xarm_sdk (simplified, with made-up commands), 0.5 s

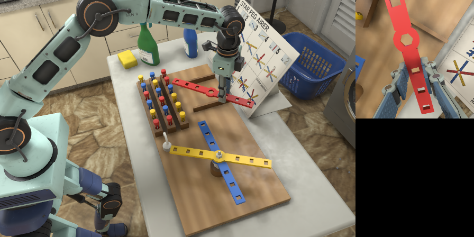R 653 158 144, 0 1 -100, 62 78 0, 25. Base. Camera 419 -509 843, 6 65 -76, 98 -18 -8
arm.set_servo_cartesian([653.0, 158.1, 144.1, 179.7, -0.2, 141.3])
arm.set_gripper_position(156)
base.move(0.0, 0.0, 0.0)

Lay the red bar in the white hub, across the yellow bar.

arm.set_servo_cartesian([630.2, 49.2, 169.9, 179.6, -0.1, 185.3])
arm.set_gripper_position(0)
base.move(0.0, 0.1, 0.0)
